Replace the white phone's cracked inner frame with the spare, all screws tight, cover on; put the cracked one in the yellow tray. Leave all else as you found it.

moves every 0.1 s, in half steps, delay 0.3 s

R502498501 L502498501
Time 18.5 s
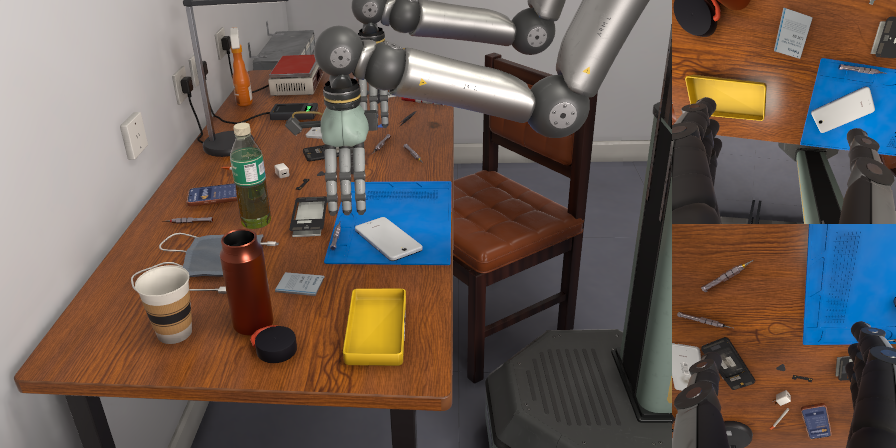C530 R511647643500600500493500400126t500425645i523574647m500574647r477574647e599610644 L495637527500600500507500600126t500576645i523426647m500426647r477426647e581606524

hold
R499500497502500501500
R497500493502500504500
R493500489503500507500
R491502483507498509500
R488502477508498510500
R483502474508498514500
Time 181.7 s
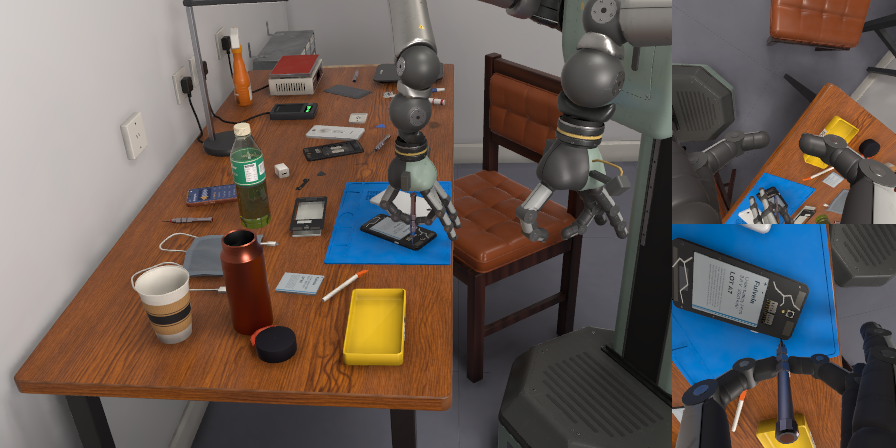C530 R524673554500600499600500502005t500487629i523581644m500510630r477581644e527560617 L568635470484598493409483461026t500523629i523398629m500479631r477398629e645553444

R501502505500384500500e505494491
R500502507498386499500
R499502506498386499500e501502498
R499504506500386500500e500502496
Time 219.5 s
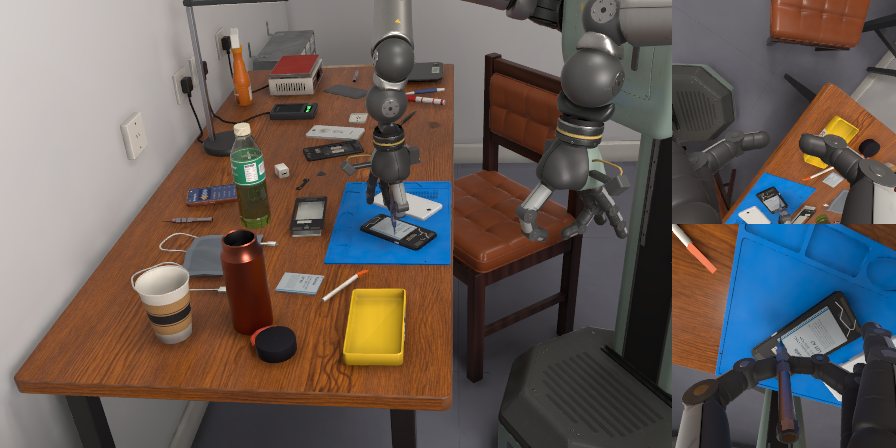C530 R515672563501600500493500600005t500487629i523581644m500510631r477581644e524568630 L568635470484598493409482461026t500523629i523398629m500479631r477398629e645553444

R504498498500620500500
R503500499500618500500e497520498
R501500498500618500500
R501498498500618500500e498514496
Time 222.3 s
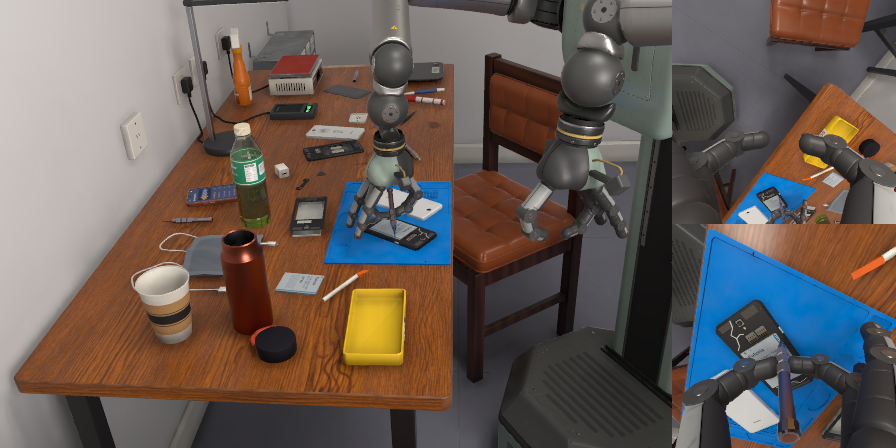C530 R514673562499600501412499452005t500487629i523581644m500510631r477581644e523573629 L568635470484598493409482461026t500523629i523398629m500479631r477398629e645553444

R504502500500380500500e506478490
R504502500500382500500
R504502500500380500500
R506502501500380500500e507476488
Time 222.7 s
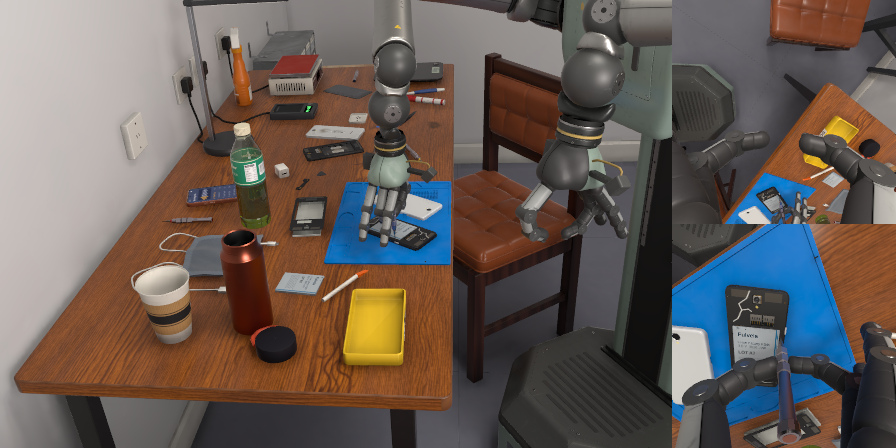C530 R515673561498600500480500402005t500487629i523581644m500510631r477581644e524568627 L568635470484598493409482461026t500523629i523398629m500479631r477398629e645553444

R505502503500382500500
R504502505500380500500e510474487
R504502505500382500500
R504502505500384500500
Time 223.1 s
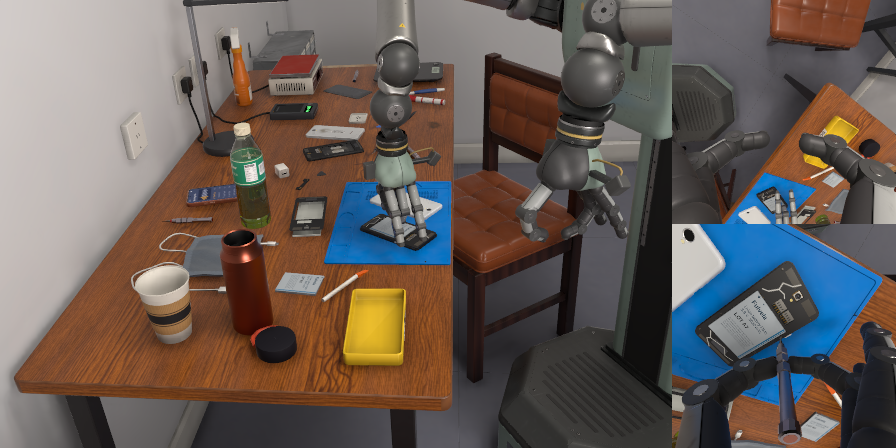C530 R516673561498600499564500423005t500487629i523581644m500510631r477581644e526563625 L568635470484598493409482461026t500523629i523398629m500479631r477398629e645553444

R503502507501386498500e501498498
R503502507501388498500
R501502505498388499500
R501502505498386499500e502496497
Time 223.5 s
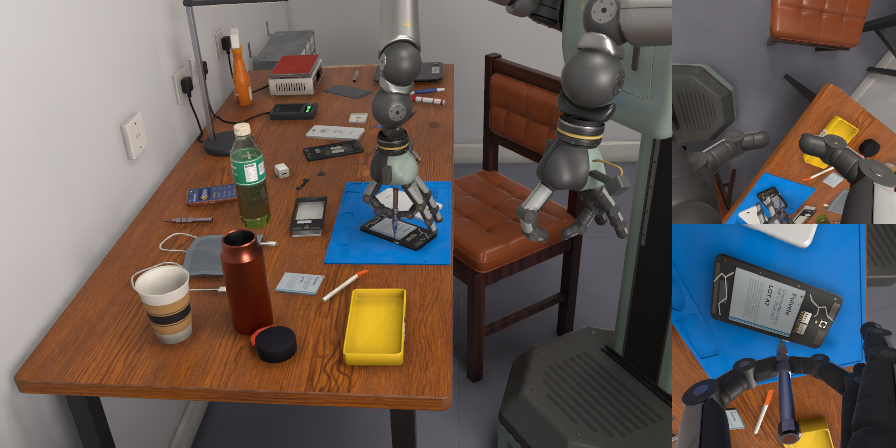C530 R516673562499600499600501499005t500487629i523581644m500510631r477581644e527559624 L568635470484598493409482461026t500523629i523398629m500479631r477398629e645553444

R500502507500384500500e499504497
R499502506500386500500e498506496
R499502506500386500500e497506498
R500502504500386500500e498506496
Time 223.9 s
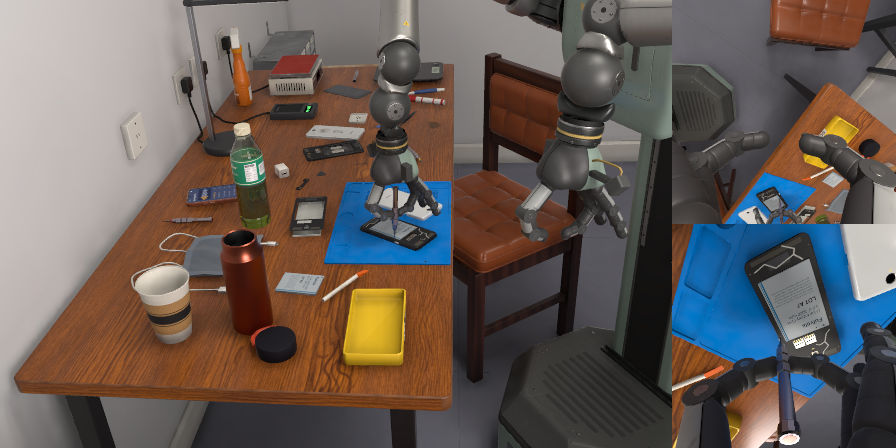C530 R516673562501600499567500574005t500487629i523581644m500510631r477581644e528557623 L568635470484598493409482461026t500523629i523398629m500479631r477398629e645553444

R498502503500386500500e497512498
R498502503500386500500e493516503
R498502503500386500500e493516500
R497502501500384500500e496510495
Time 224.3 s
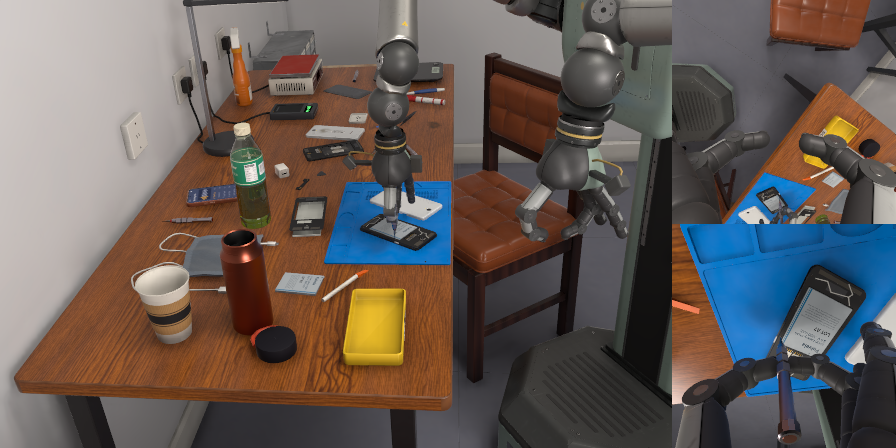C530 R516673563501600500499500600005t500487629i523581644m500510631r477581644e528558623 L568635470484598493409483461026t500523629i523398629m500479631r477398629e645553444

R497502501501380498500
R500502500501382498500
R500502500500404500500
R499502502500448500500
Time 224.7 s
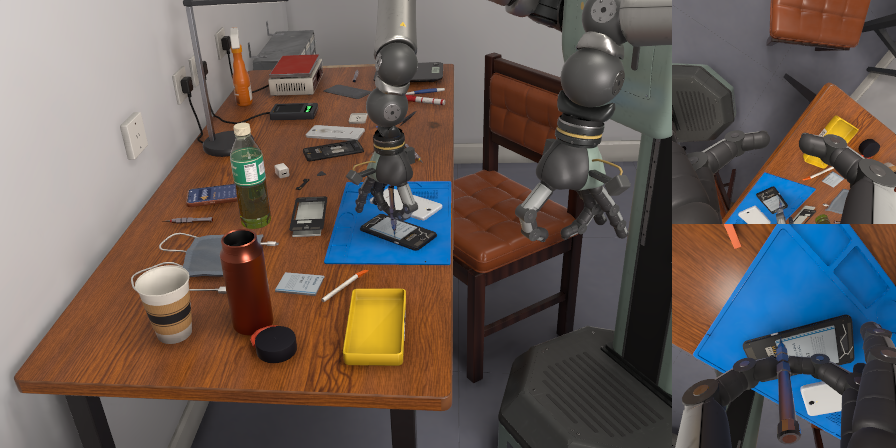C530 R515673563501600501416500555005t500487629i523581644m500510631r477581644e527559623 L568635470484598493409483461026t500523629i523398629m500479631r477398629e645553444

hold
hold
R501494503
R501486503500510500500
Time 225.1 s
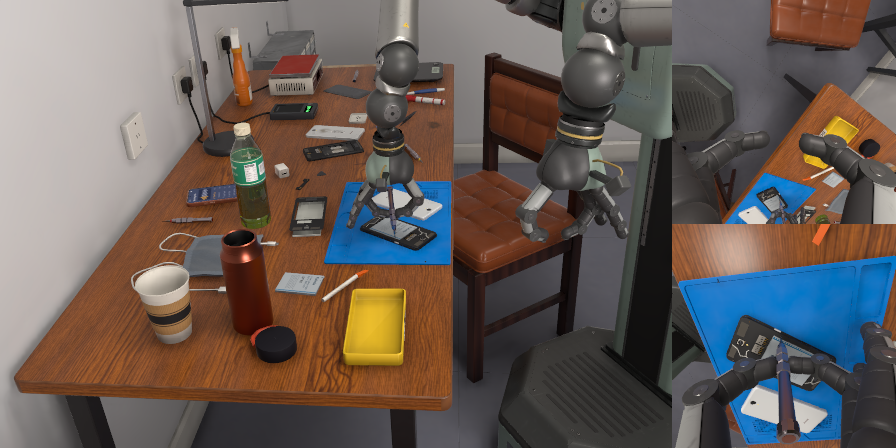C530 R514673562500600501401500514005t500487629i523581644m500510631r477581644e529556621 L568635470484598493409482461026t500523629i523398629m500479631r477398629e645553444

R501486503500550500500e489522519
R504492505499594502500e481540528
R504500505500614500500e484538523
R505500503500618500500
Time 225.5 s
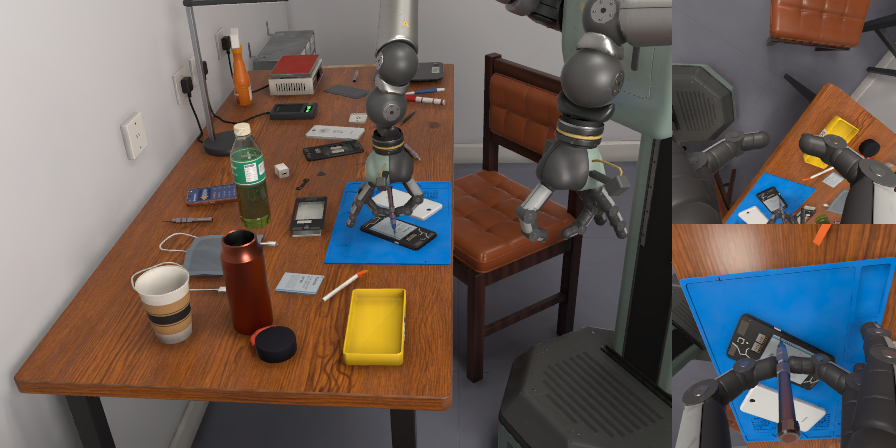C530 R514672562500600502404500529005t500487629i523581644m500510631r477581644e528557623 L568635470484598493409482461026t500523629i523398629m500479631r477398629e645553444

R505498503500618500500
R506498501500618500500
R506500501500618500500
R504500500502620501500e493522508
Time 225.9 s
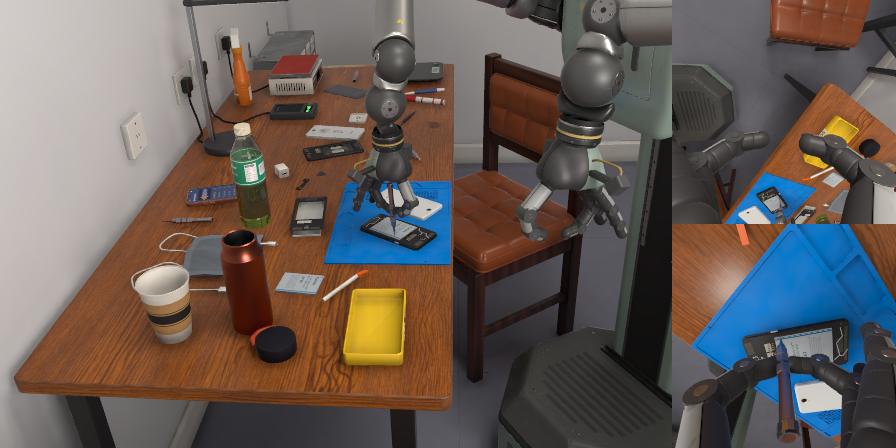C530 R515672563501600501451500587005t500487629i523581644m500510631r477581644e525564628 L568635470484598493409483461026t500523629i523398629m500479631r477398629e645553444

R505498499500618500500e497512501
R504498498500618500500
R504498498500618500500e496520500
R501500498500620500500
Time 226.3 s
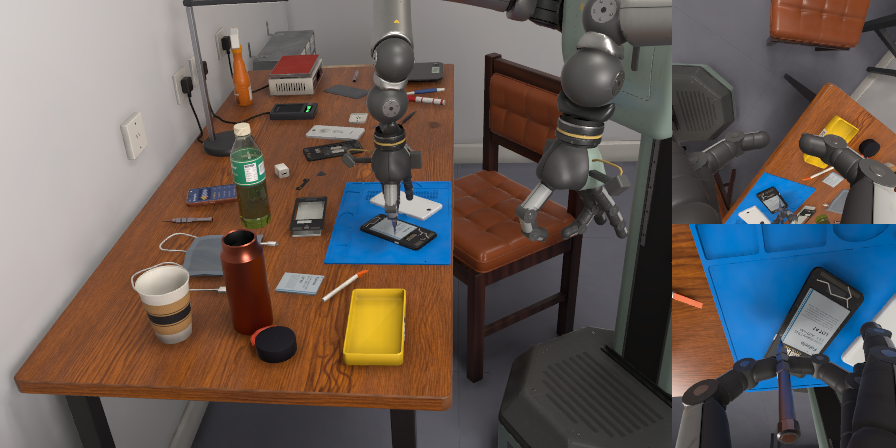C530 R516672563501600499538500593005t500487629i523581644m500510631r477581644e524569630 L568635470484598493409482461026t500523629i523398629m500479631r477398629e645553444

R501500498500618500500
R501498498500618500500e498512496
R501498498500620500500e502494489
R499498497502618501500e502490489
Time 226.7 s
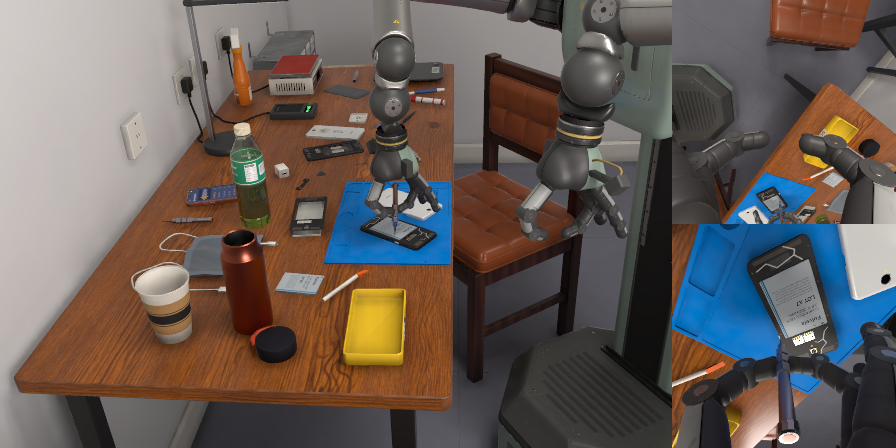C530 R516672562500600498595500530005t500487629i523581644m500510631r477581644e523574632 L568635470484598493409482461026t500523629i523398629m500479631r477398629e645553444

R498498499500618500500e501500491
R497498501500618500500e501496491
R497500501500620500500
R497498501500618500500e501496491
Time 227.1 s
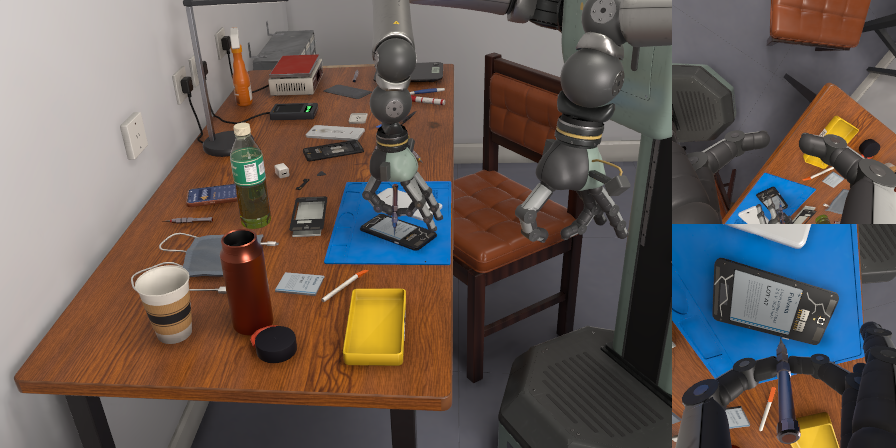C530 R516672561499600499583500445005t500487629i523581644m500510631r477581644e523573630 L568635470484598493409482461026t500523629i523398629m500479631r477398629e645553444

R498500503500618500500e501494494
R498496503499620502500e500500496
R498498503500618500500e500500496
R497498505500618500500
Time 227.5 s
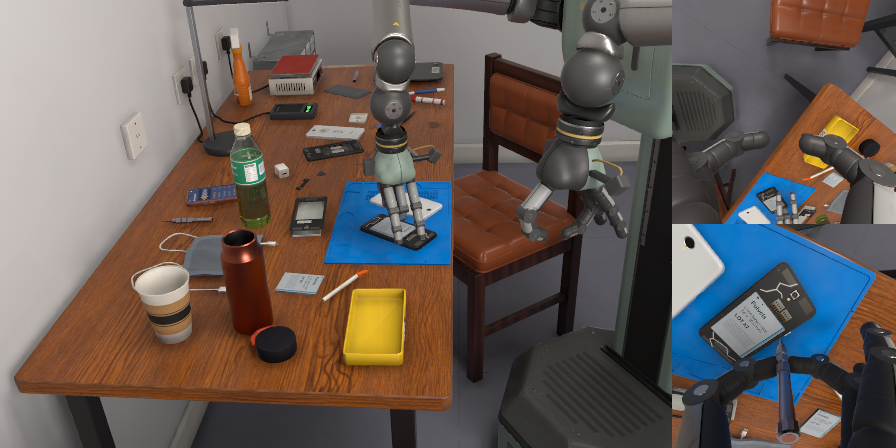C530 R515672561498600500498500400005t500487629i523581644m500510631r477581644e523572629 L568635470484598493409483461026t500523629i523398629m500479631r477398629e645553444

R499498506500618500500e497516501
R500500507500610500500e498508503
R502498504500570500500
R503498502500526500500
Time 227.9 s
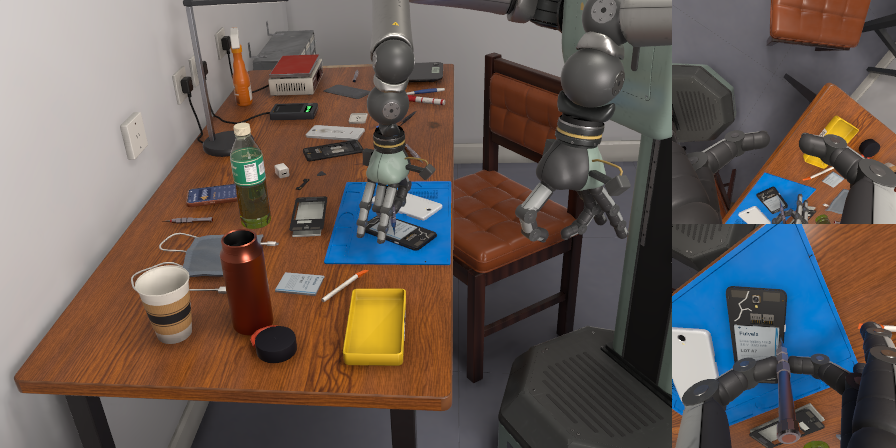C530 R514671562499600501428500430005t500487629i523581644m500510631r477581644e523574629 L568635470484598493409483461026t500523629i523398629m500479631r477398629e645553444

hold
hold
R501508503
R501516503
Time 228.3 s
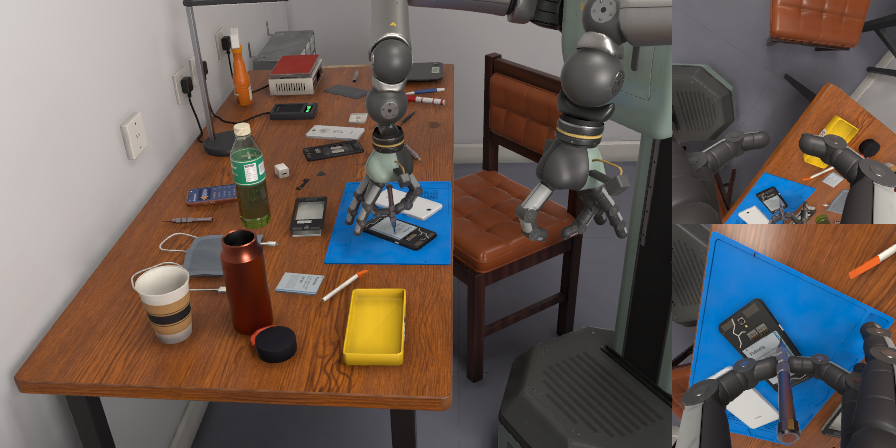C530 R514672562500600501406500466005t500487629i523581644m500510631r477581644e523574629 L568635470484598493409482461026t500523629i523398629m500479631r477398629e645553444

hold
R502502501502492501500
R501502498502450501500e502488489
R501502498500406500500
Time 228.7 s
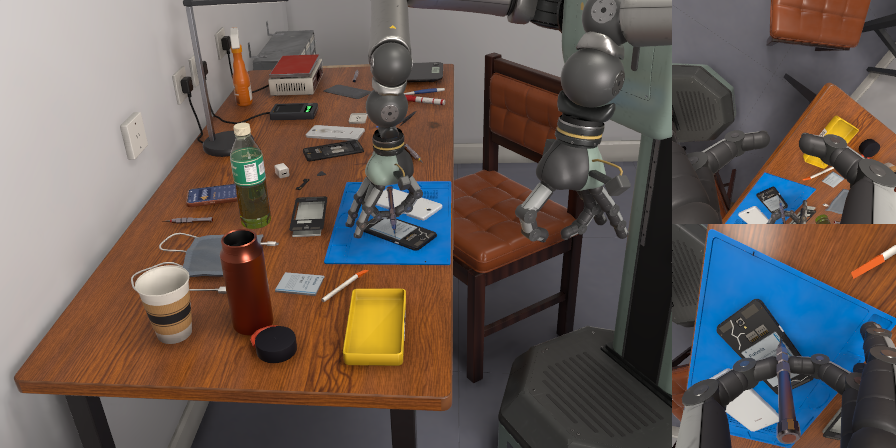C530 R514673562500600501406500466005t500487629i523581644m500510631r477581644e522575629 L568635470484598493409482461026t500523629i523398629m500479631r477398629e645553444

R503502499498384499500e505478491
R503502499498380499500
R504502500499380502500
R504502500499380502500e507476488
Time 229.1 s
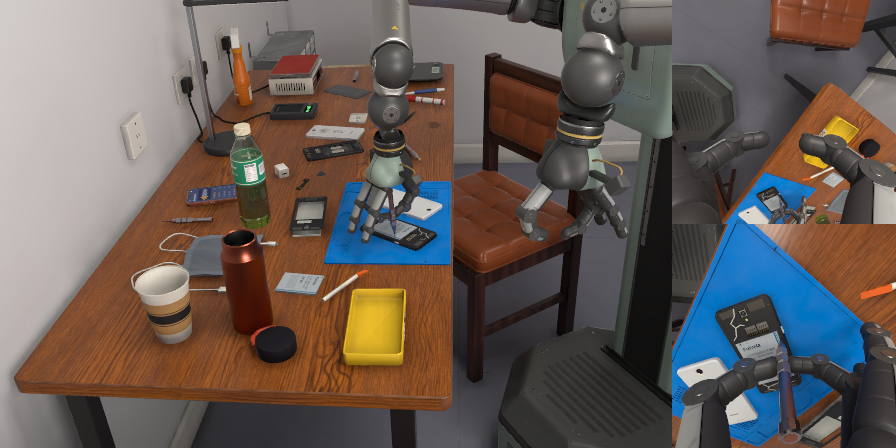C530 R514673561499600502431500428005t500487629i523581644m500510631r477581644e523572628 L568635470484598493409482461026t500523629i523398629m500479631r477398629e645553444

R504502500500380500500
R506502501500380500500
R505502503500380500500e507478492
R505502503500380500500
